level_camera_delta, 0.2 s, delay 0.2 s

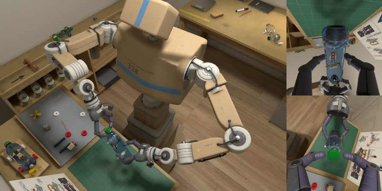R -156 864 456, 36 83 -42, -32 -31 -90, 41, tips 0 -29 130, 0 29 131. L -101 949 410, -86 40 30, -40 -20 -89, 45, tips 0 33 146, 0 -28 146. Base. Camera 1087, 0 79 61, 100 0 0

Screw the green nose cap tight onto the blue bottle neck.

R503499501461427527499t500500500 L500500500500500500485t500483495i500523493 B500500500
